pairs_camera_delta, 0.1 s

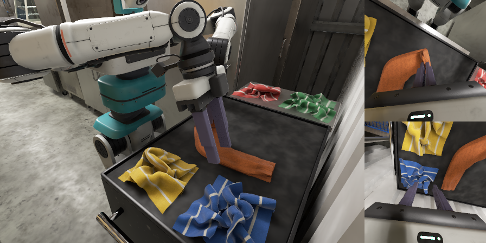R 80 60 437, 29 90 33, 54 -44 72, 52. L 94 -9 704, 3 66 75, 9 -75 65, 4. Base. Camera 1382, 0 -85 -53

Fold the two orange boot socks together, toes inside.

R: position x=+0 y=+0 z=+0 | L: position x=-1 y=+12 z=-6 rotation rx=+0.4 ry=+0.2 rz=-0.3 grip=-1 | base forward=+0 left=+0 turn_left=+0.0
